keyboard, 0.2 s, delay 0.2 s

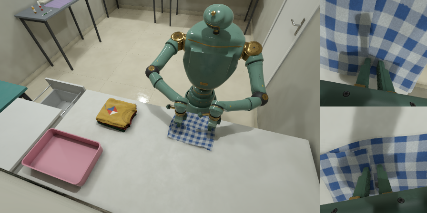R 97 949 604, -1 100 -5, 30 5 95, 15. L 298 950 569, -1 100 -5, 32 5 95, 15. Base. Camera 964, -3 78 63, 100 3 0

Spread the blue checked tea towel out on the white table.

R> d1 w4 k1 x9 L> d1 w2 x8
